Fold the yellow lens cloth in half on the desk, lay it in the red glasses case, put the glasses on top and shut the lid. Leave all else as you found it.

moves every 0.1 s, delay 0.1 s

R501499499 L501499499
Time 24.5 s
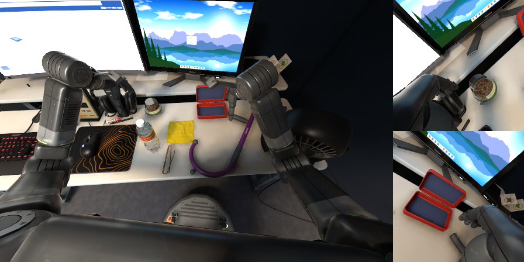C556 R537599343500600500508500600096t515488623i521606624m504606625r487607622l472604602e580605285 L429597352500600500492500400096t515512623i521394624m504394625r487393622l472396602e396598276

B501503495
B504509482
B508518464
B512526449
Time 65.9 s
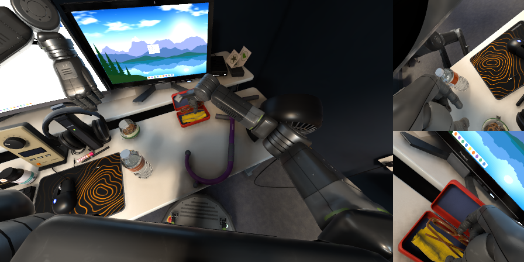C557 R499625367500600500460500592024t515519624i515572625m507545562r490543556l478542551e571589298 L419579326493598517461481590008t515469624i515437625m506457574r490460566l478461560e380542277

hold
hold
hold
hold
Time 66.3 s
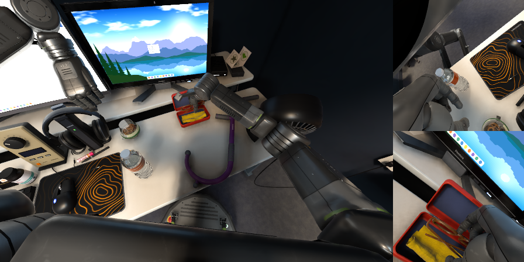C557 R499625368500600500461500592024t515519624i515572625m507545562r490543556l478542551e571589298 L419579326493598517461481590008t515469624i515437625m506457574r490460566l478461560e380542277

R501507499
R502515499
R502520499
R501518500
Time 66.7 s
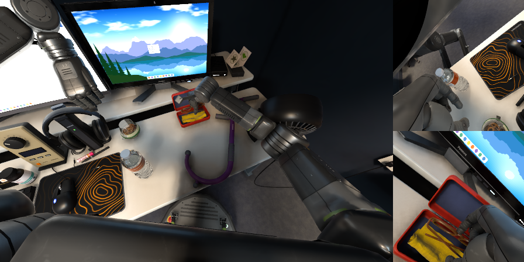C557 R499631368500600500461500592024t515519624i515572625m507545562r490543556l478542551e571592297 L419579326493598517461481590008t515469624i515437625m506457574r490460566l478461560e380542277

R501516499
R501513499
R501512499500501500500t502509499
R500511499
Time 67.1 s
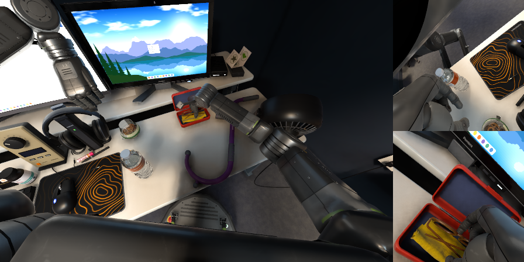C557 R499637368500600500461500592024t515520624i515572625m507545562r490543556l478542551e570594295 L419579326493598517461481590008t515469624i515437625m506457574r490460566l478461560e380542277

R500506499
hold
hold
Rt500506499i500494499
R501499499t500502500i500498500
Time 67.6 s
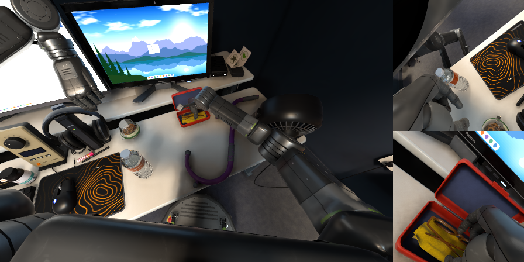C557 R499639368500600500461500592024t516520624i515572625m507545562r490543556l478542551e570595295 L419579326493598517461481590008t515469624i515437625m506457574r490460566l478461560e380542277

Rt500499500i500501500
Rt500499500
Rt500498500i500502500
Rt500497500i500502500
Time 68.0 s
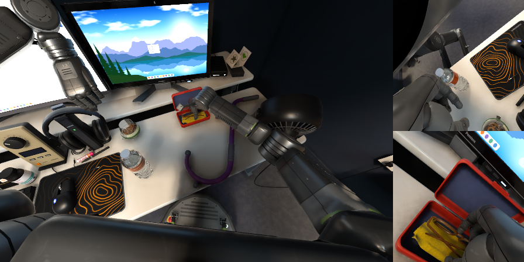C557 R499639368500600500461500592027t516518625i515574625m507545562r490543556l478542551e570595295 L419579326493598517461481590008t515469624i515437625m506457574r490460566l478461560e380542277

Rt500494500i500506500m500499502r500499501l500499501
Rt499496500m500499505r501497503
Ri500504500m500499506r500498506l501498505
Rm500500506r500499504l501499504
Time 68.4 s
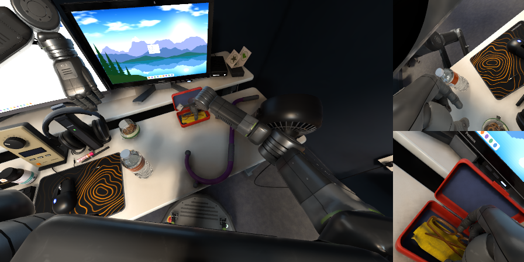C557 R499639368500600500461500592033t515513625i515579625m507544567r490540559l478540553e570595295 L419579326493598517461481590008t515469624i515437625m506457574r490460566l478461560e380542277

Rm500500506r500500503l501498504
Rm500500505r500500502l500500504
Rr500500502
Rm500500502r500500502
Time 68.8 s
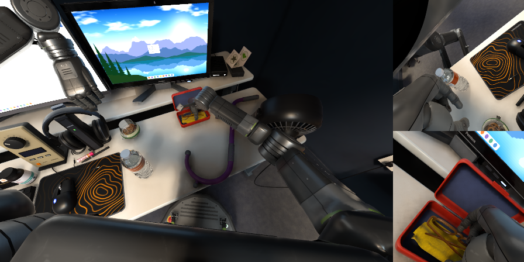C557 R499639368500600500461500592034t515513625i515580625m507544573r490540563l478539558e570595295 L419579326493598517461481590008t515469624i515437625m506457574r490460566l478461560e380542277

R501498499r500500502l501500501
R501492499r500500502
R501484499r500500502e503491505
R500474500
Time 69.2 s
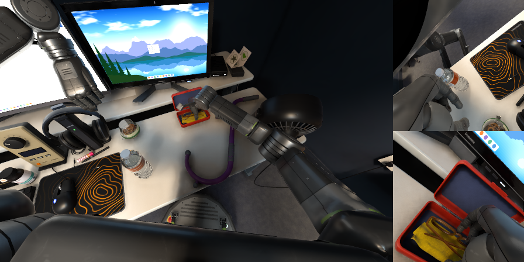C557 R499636368500600500461500592034t515513625i515580625m507544574r490540565l479539559e570594296 L419579326493598517461481590008t515469624i515437625m506457574r490460566l478461560e380542277

R500466500501500501500
R498461504503500502500
R497459509506500502500
R495460513509500503500
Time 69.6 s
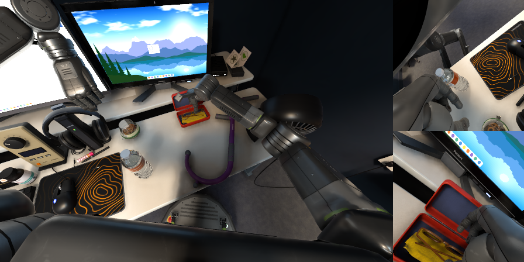C557 R498621370498600504461495592034t515513625i515580625m507544574r490540566l479539559e571588298 L419579326493598517461481590008t515469624i515437625m506457574r490460566l478461560e380542277

R494463514510500504500
R494471512508500504500
R496479509505500502500
R499490504503500501500
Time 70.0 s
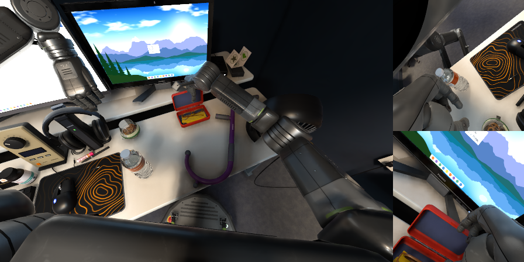C557 R495609376494599515462484591034t515513625i515580625m507544574r490540566l479539559e570585300 L419579326493598517461481590008t515469624i515437625m506457574r490460566l478461560e380542277

hold
hold
hold
R498499505
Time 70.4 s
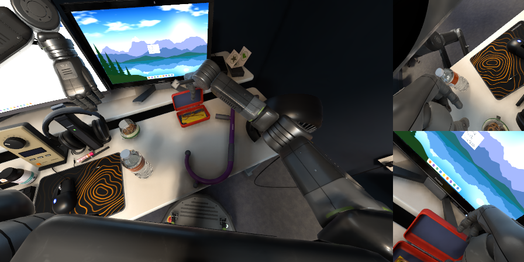C557 R495609376493598516462482591034t515513625i515580625m507544574r490540566l479539559e570585300 L419579326493598517461481590008t515469624i515437625m506457574r490460566l478461560e380542277

R495500512
R491502522500499500500
R489506527e476481509
R491514522e483481508
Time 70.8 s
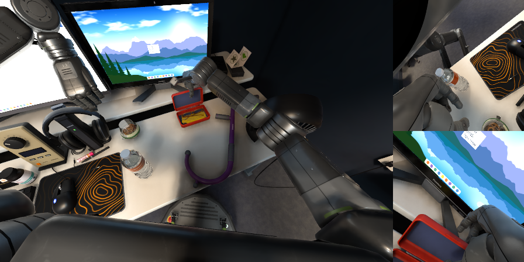C557 R491611386493599516461483591034t515513625i515580625m507544574r490540566l479539559e563580303 L419579326493598517461481590008t515469624i515437625m506457574r490460566l478461560e380542277

R496522512e492488504
R501524502e499500500
R502517497
R502509497
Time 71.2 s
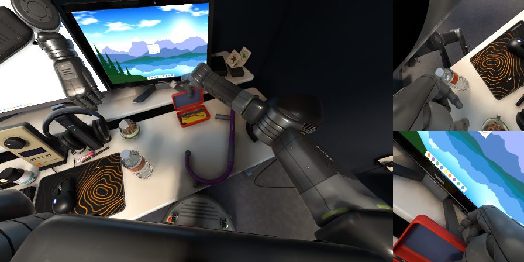C557 R490619387493598516461482590034t515513625i515580625m507544573r490540566l479539559e561579303 L419579326493598517461481590008t515469624i515437625m506457574r490460566l478461560e380542277

R501502498
Rm499499501
hold
hold
R504500492m500499502
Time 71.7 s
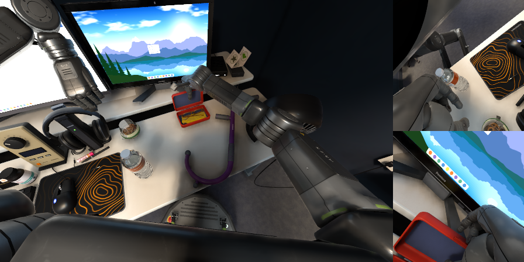C557 R491619387493598516461482590033t515513625i515580625m506544573r490540566l479539559e562579303 L419579326493598517461481590008t515469624i515437625m506457574r490460566l478461560e380542277

R508498484
R512495473
R515492466
R517496460m500501500
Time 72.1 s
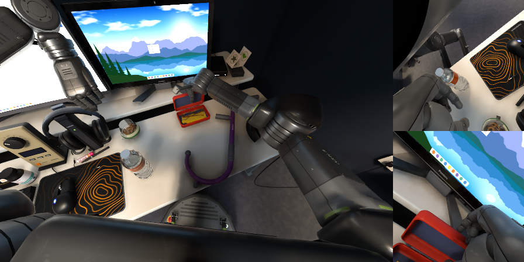C557 R495618378493598517461482590033t515513625i515580625m506543575r490540566l479539559e572583301 L419579326493598517461481590008t515469624i515437625m506457574r490460566l478461560e380542277

R517502460
R516510462m500501499e529512487
R515516466
R511518473
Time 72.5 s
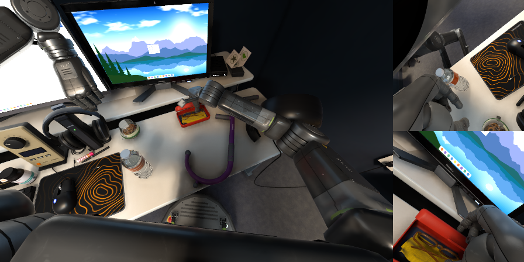C557 R501622363493598517461482590034t515513625i515580625m506544574r490540566l479539559e584588296 L419579326493598517461481590008t515469624i515437625m506457574r490460566l478461560e380542277

R508517480
R506517485
R506517488
R504516491
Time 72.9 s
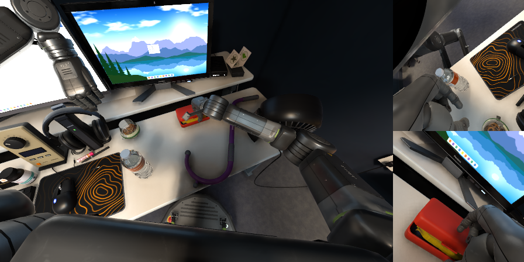C557 R504630356493598516461482590034t515513625i515580625m506544574r490540566l479539559e588593291 L418579326493598517461481590008t515469624i515437625m506457574r490460566l478461560e380542278

R503512494
R502507497
hold
hold
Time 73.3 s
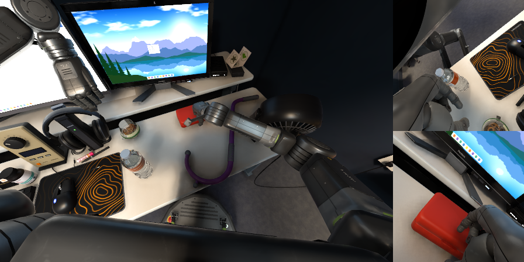C556 R504633355493598517461482590034t515513625i515580625m506544574r490540566l479539559e589595290 L418579326493598517461481590008t515469624i515437625m506457574r490460566l478461560e380542278

R501492499t500494500i500506500 Lt500507500i500494500
R501482498t500489500i500513500 Lt500512500i500488500
R502466495t500484500i500517500e505484508 Lt500517500i500483500
R505456490t500483499i500514500 Lt500518500i500482500
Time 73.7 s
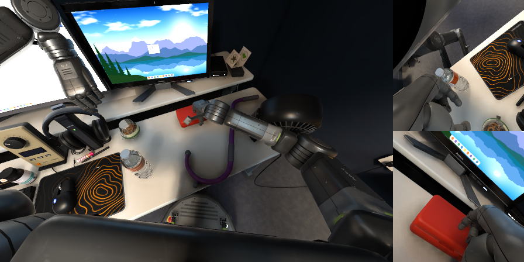C557 R504626354493598516461482590050t515503625i515593626m506544574r490540566l479539559e590592291 L419579326493598517461481590024t515480624i515426625m506457575r490460566l478461560e380542277

R508452483t500484498i500512498 Lt500518500i500482500
R509455479i500508498 Lt500518500i500483500
R508464482 Lt500517500i500483499
R506475486t500499500 Lt500515499i500486498
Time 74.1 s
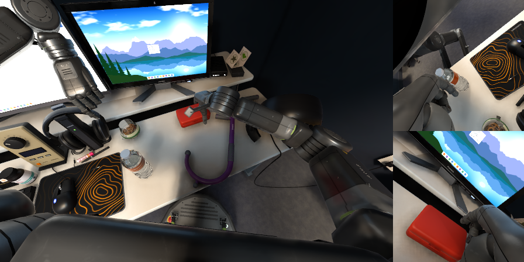C556 R508607347493598517461482590072t515487623i515605624m506544574r490540566l479539559e594586293 L418579326493598517461481590063t515506624i515400625m506457575r490460566l478461560e380542278

R504487492
hold
hold
hold
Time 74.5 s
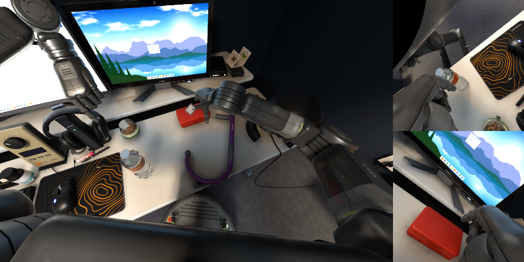C557 R508605346493598516461482591072t515488623i515606624m506544574r490540566l479539559e595584293 L418579326493598517461481590071t515512623i515395624m506457575r490460566l478461560e380542278

hold
hold
hold
L501498499
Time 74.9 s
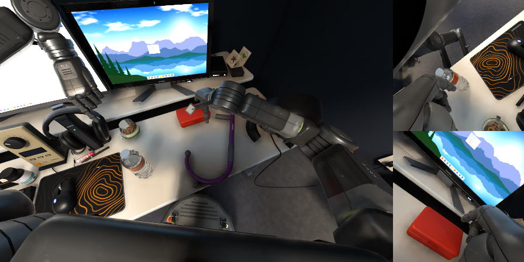C556 R508605346493598516461482590072t515488623i515606624m506544574r490540566l479539559e595584293 L418579326493598517461481590071t515512623i515395624m506457575r490460566l478461560e380542278

hold
hold
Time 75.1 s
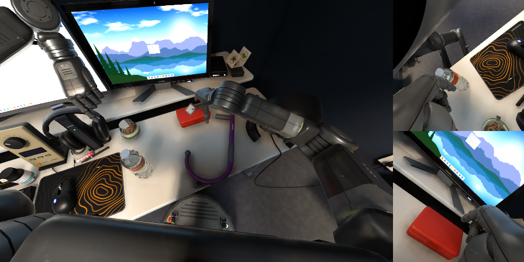C556 R508605346493598516461482590072t515488623i515606624m506544574r490540566l479539559e595584293 L418579326493598517461481590071t515512623i515395624m506457575r490460566l478461560e380542278

hold
hold
hold
hold
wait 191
done
